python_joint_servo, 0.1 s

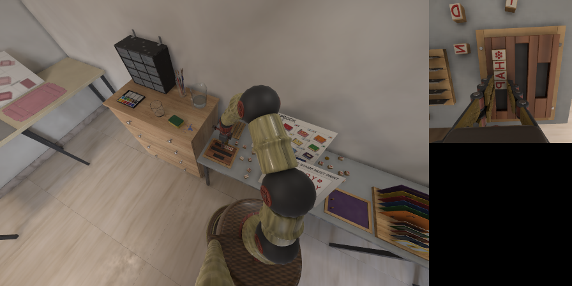R joints -20 29 35 87 -1 28 130, 564 192 44, 0 0 -100, -94 33 0, 25. Torso joints 282. Base. Camera 46 202 957, 50 6 -86, 12 -99 0
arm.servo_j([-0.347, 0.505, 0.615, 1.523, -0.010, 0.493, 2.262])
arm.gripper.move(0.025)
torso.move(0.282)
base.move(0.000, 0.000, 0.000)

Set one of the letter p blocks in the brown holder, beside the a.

arm.servo_j([-0.345, 0.508, 0.615, 1.521, -0.008, 0.494, 2.259])
arm.gripper.move(0.040)
